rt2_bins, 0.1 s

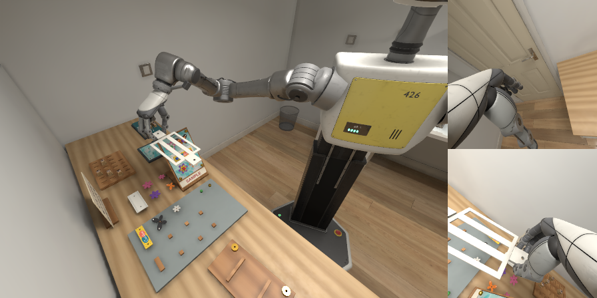R 344 -686 343, 3 -1 -100, 94 -35 3, 28, tips 15 29 134, 26 74 135, 7 74 135, -11 47 61. L 594 356 473, 0 0 -100, -100 0 0, 104, tips 9 10 133, 25 -112 135, 7 -113 135, -11 -113 131. Base. Camera 771 -247 712, -71 -31 -63, -37 93 -4

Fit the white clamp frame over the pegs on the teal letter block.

0 128 128 128 128 128 128 223 128 128 128 128 128 128 128 128 128 128 128 128 128 128 128 128 128 128 0 128 128 128 128 128 128 128 128 128 128 128 128 117 106 126
